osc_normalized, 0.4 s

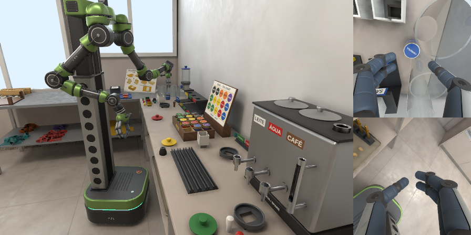R 175 -303 823, 14 -61 -78, -50 -72 48, 12, tips 0 -15 146, 12 14 147, -12 14 147. L 383 746 935, 0 0 -100, -26 97 0, 62, tips 0 40 146, 12 -39 147, -12 -39 146. Base. Camera 532 -1450 1358, -2 94 -34, 100 2 0

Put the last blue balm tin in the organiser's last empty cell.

[0.000, 0.000, 0.000, 0.000, 0.000, 0.000, 0.81, 0.000, 0.000, 0.000, 0.000, 0.000, 0.000, 0.000, 0.000, 0.000, 0.004, 0.001, -0.257, 0.000, 0.000, 0.000, 0.02, 0.000, 0.000, 0.000, 0.000, 0.000, 0.000, 0.000, 0.000, 0.000, 0.000, 0.000, 0.000]
